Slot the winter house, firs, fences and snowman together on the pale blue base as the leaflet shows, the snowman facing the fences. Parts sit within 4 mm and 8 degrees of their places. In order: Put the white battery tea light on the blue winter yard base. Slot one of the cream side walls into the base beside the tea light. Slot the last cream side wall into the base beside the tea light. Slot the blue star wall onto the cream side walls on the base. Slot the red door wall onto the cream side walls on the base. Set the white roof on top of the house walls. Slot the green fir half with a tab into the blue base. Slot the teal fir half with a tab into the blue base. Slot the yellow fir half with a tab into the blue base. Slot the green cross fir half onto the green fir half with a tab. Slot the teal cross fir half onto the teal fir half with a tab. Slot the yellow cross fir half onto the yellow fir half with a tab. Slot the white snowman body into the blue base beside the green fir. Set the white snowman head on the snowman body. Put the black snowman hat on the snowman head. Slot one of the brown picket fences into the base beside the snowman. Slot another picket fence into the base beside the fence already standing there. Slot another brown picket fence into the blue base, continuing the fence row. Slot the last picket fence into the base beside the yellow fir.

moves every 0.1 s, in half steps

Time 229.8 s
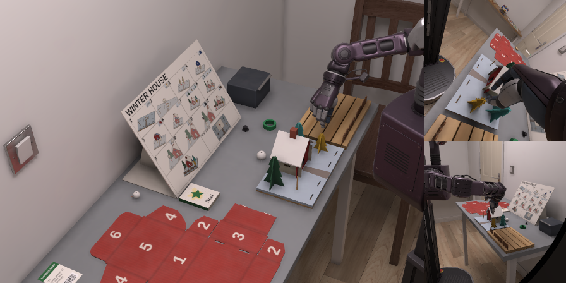C540 R570786604497600496441495420008t512525605i513554606m505536563r492534555l482533550e647733621

Rt500479501i500521501m499509527
Rt500470499i503528499m499533539
Rt500472497i506525497m500550531
Rm501538514
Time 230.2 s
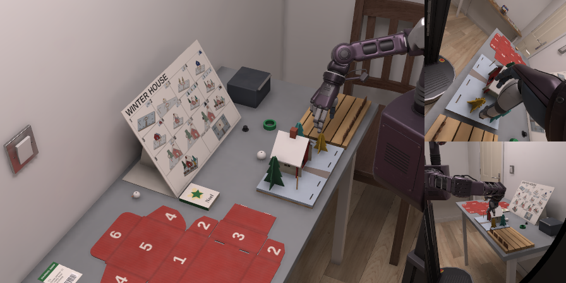C540 R570786604497600496441495420073t512494604i517585605m504575605r492534555l482533550e647733621

Ri504507498m501524501
Rm501509499
Ri501501500
hold
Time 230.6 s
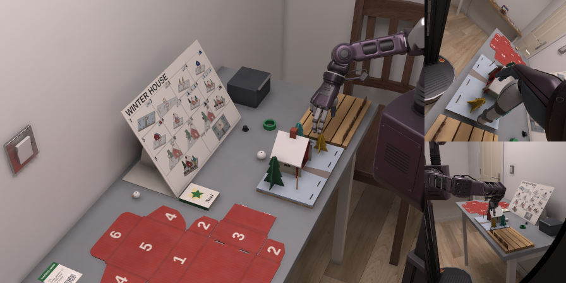C540 R570786604497600496441495420081t512490603i520590604m505589605r492534555l482533550e647733621

hold
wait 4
R500498498t500502501i500499501m500498501
R498490498t500517501i500488501m500487500
R496480497i500488501m500487500e500484502
